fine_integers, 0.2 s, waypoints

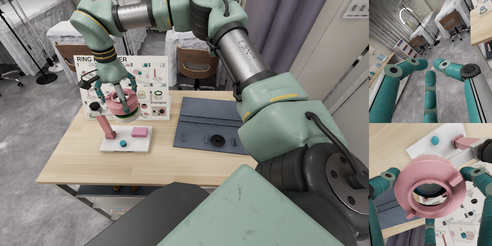R 560 -166 1044, 0 0 -100, 98 -19 0, 99, tips 0 -58 147, 50 27 147, -51 28 147. L 256 475 1121, 96 -27 -10, -28 -94 -18, 12, tips 0 14 147, 12 -7 146, -13 -7 146. Base. Head -40 49. Camera 83 -49 1422, 50 -42 -75, -64 -77 0
55967,-16630,104363,24239,19934,12,9933,0,-5795,14724,5043,2684,14675,-5071,2797,14682,25575,47523,112143,22251,-5160,20720,1225,0,1419,14666,1173,-707,14646,-1256,-723,14638,0,0,0,-6974,8512

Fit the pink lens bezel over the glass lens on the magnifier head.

55935,-16540,104244,24306,19987,-34,8449,0,-4601,14706,3346,1816,14576,-3304,1733,14572,25568,47524,112141,22252,-5158,20718,1247,0,1394,14712,1178,-719,14642,-1237,-701,14626,-5,-4,2,-6974,8512
